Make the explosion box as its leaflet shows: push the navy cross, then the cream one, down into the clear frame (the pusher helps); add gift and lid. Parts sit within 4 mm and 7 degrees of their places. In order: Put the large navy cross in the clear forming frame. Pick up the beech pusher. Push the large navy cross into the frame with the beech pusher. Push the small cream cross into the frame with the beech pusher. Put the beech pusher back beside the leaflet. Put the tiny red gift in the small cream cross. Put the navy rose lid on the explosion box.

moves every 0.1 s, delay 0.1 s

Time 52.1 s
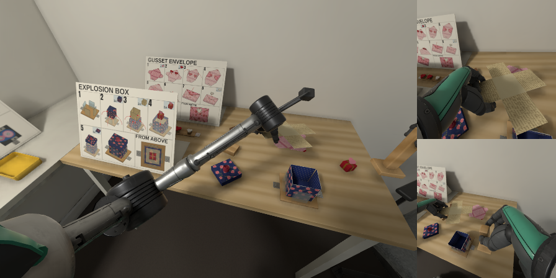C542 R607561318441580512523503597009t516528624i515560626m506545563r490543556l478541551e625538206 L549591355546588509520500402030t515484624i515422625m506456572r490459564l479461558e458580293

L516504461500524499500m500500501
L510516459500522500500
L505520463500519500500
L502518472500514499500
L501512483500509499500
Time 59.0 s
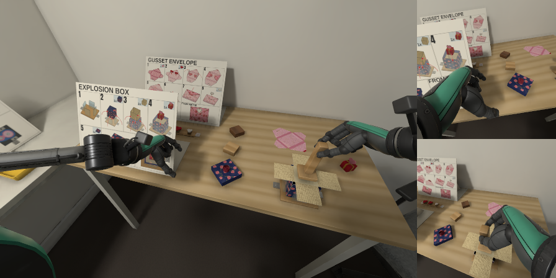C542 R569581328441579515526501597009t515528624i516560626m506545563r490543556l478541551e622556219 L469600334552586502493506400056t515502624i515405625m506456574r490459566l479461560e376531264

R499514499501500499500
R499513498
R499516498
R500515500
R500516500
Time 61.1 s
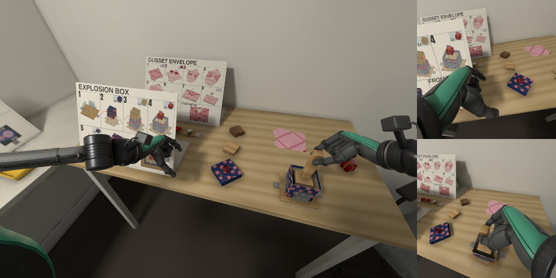C542 R569585328442580517527499596009t516529624i515560626m506545563r490543556l478541551e621557217 L469600334552586502493506400056t515502624i515405625m506456574r490459566l479461560e376531264

R463480518495503498500e488514544
R450502525494505498500
R443513529494506499500
R442514530495506500500
R442511530497506501500
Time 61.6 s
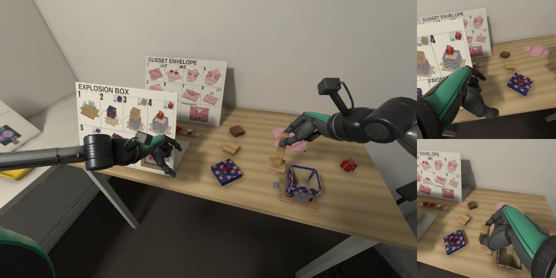C542 R542581341445583513535509593009t516529624i515560626m506545563r490543556l478541551e608567246 L469599334552586502493506400056t515502624i515405625m506456574r490459566l479461560e376531263

R442507531499506502500
R442506531500505502500e456506541
R442507532501505502500e455502537
R443510532503505502500e453502532
R444514531505504501500e452502526
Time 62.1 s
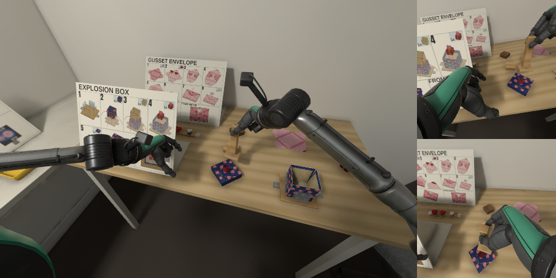C542 R513585356444581517543511590009t516529624i515560626m506545563r490543556l478541551e588570264 L469600334552586502493506400056t515502624i515405625m506456574r490459566l479461560e376531264

R445516531506503499500e451500522
R446519530507502498500e449498518
R456523524506502498500e457498512
R470526516505501499500e473496507
R485527509503501499500e488495504
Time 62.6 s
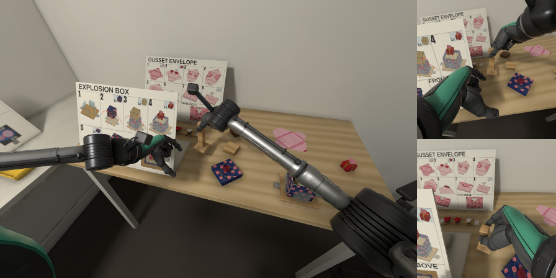C542 R486595371446580527546501589009t516529624i515560626m506545563r490543556l478541551e562569275 L469599334552586502493506400056t515502624i515405625m506456574r490459566l479461560e376531263

R496522503502501500500e499495503
R501515500t500516495i503484494e503497501
R502507500
hold
hold
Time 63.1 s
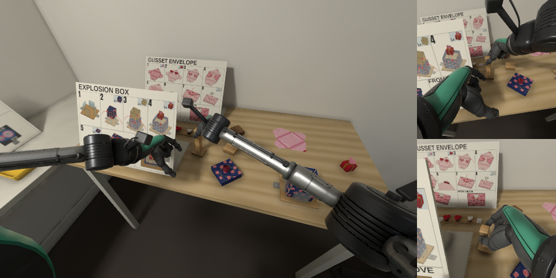C542 R484603373447579529547499588009t515529624i516560626m506545563r490543556l478541551e559567277 L469600334552586502493506400056t515502624i515405625m506456574r490459566l479461560e376531264

Rt501515496
Rt501507499i501492498
Rt500499500i500501500
hold
Rt500499500i500501500
Rt500498500i500501500
Rt500497500i500503500
Rt500496500i499507499m500500502r500498504l501498502
Rt500498500i499506499m500499507r500499504l500498505
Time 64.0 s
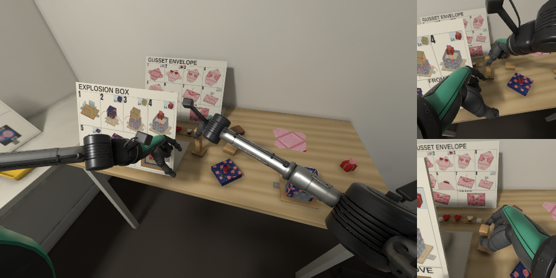C542 R484603373447579529547499588015t515525624i516564626m506545563r490543556l478541551e559567277 L469600334552586502493506400056t515502624i515405625m506456574r490459566l479461560e376531264

Rt500501500i499503500m500499505r500497504l500499504
Rm500499507r500499505l500500503
Ri500499500m500500505l500501503
Rm500500505r500501503
Rr500500502l500500502
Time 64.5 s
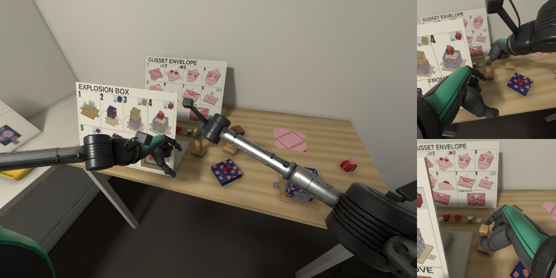C542 R484603373447579529547499588016t515525624i515569626m506544572r490540564l478540557e559567277 L469600334552586502493506400056t515502624i515405625m506456574r490459566l479461560e376531264

Rr500500502
R503492498
R507481496l501500501
R518474494499501499500
R531473490497504498500
R545482488495507496500l500499501e532493496
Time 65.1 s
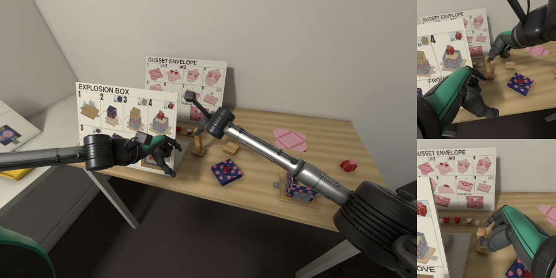C542 R488597371447580529548499588016t515525624i515568625m506543574r490540566l479540559e564566277 L469600334552585502493506400056t515502624i515405625m506456574r490459566l479461560e376531264

R556496488493510495500e534494492
R563505489492512494500e533497489
R564507488491512494500e530497488
R563508488491512494500e528497488
R563507488491512493500e526496487
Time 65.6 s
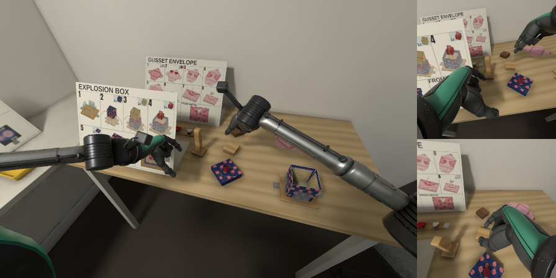C542 R518594365460587528563504577016t515525624i515568625m506543574r490540566l479539560e581564272 L469600334552586502493506400056t515502624i515405625m506456574r490459566l479461560e376531264

R564507488491512493500e524495487
R564507488491512493500e523494487
R564508488491513494500e521494488
R564508489491513494500e518494488
R563507489492512493500e516494489
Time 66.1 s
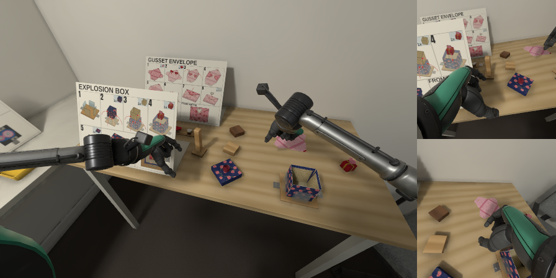C542 R553598359477595521580506560016t515525624i515568625m506543574r490540566l479539560e594561265 L469599334552586502493506400056t515502624i515405625m506456574r490459566l479461560e376531264

R563507488492512493500e515494490
R563507488492512493500e513494491
R563506489492512494500e510493493
R562506490492512494500e508493495
R562507489492512493500e505494498
